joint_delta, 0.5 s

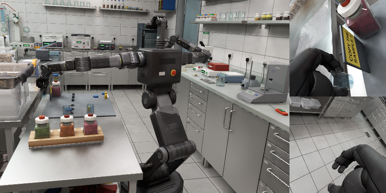R joints 81 80 -51 119 -92 83 -155, 398 -336 304, 0 0 -100, 97 25 0, 30, tips 15 25 125, 24 69 126, 6 69 125, -10 40 66, -21 39 60. L joints 59 85 -70 59 108 -43 -39, 416 717 86, 0 15 -99, -100 1 0, 30, tips 15 -23 124, 24 -69 125, 6 -68 126, -10 -43 56, -22 -42 51. Torso joints 336. Base. Camera -1496 1117 585, 80 -54 -26, -55 -84 5

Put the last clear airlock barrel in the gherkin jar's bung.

R500500500500500500500501t500500500i500500500m500500500r500501499l500500500 L605531599564338322637485t500492498i500504499m500504499r500500500l500500500 B500500500
